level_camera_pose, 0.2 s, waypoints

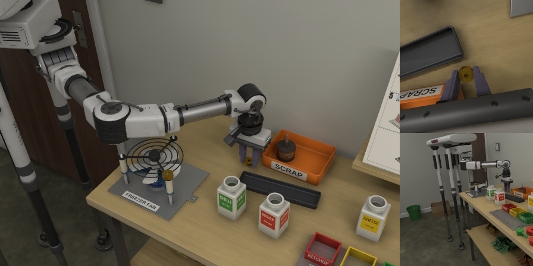R 101 964 1013, 0 100 0, -85 0 52, 27. Base. Camera 998, -3 64 76, 100 5 0
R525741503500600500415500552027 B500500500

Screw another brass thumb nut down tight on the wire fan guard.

R519732502500600500408500540000
